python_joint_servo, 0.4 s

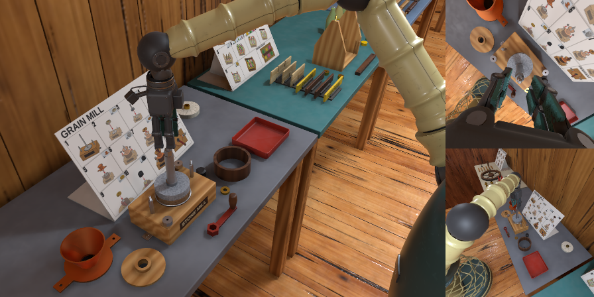R joints 140 20 41 86 -40 -74 23, 798 -106 280, 0 1 -100, 26 -97 -1, 40. Torso joints 557. Base. Camera 398 615 903, 25 -73 -63, -95 -33 0
arm.servo_j([2.435, 0.349, 0.714, 1.505, -0.696, -1.294, 0.398])
arm.gripper.move(0.040)
torso.move(0.557)
base.move(0.000, 0.000, 0.000)

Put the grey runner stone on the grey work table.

arm.servo_j([2.423, 0.350, 0.700, 1.528, -0.704, -1.257, 0.403])
base.move(0.000, 0.000, -0.001)
